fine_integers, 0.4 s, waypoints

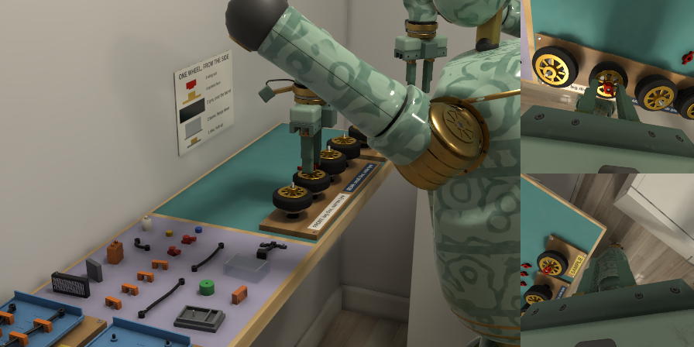R 402 -349 130, 0 0 -100, -56 -83 0, 29. L 410 104 83, 0 0 -100, 23 -97 0, 30. Camera -272 1196 558, 55 -75 -36, -81 -59 -1
40223,-34909,13041,30040,-9139,-73,2877,40976,10350,8340,31174,3637,-57,3027

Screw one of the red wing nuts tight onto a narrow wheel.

40208,-34936,13038,30045,-9140,-73,2877,40879,9866,8304,30585,7186,-65,3027
